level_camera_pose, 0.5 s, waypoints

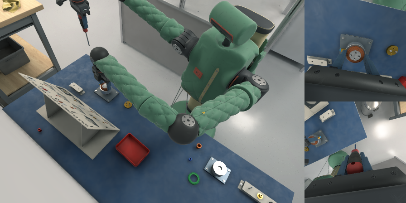R -315 623 905, 0 100 0, -65 0 76, 32. L -192 824 656, 0 100 0, 77 0 -64, 53. Base. Camera 900, 7 82 56, 100 -8 0
R421656476500600500435500576032 L452706414500600500577500436053 B500500500

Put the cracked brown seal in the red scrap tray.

R421656476500600500435500576000 L455696408500600500577500436043
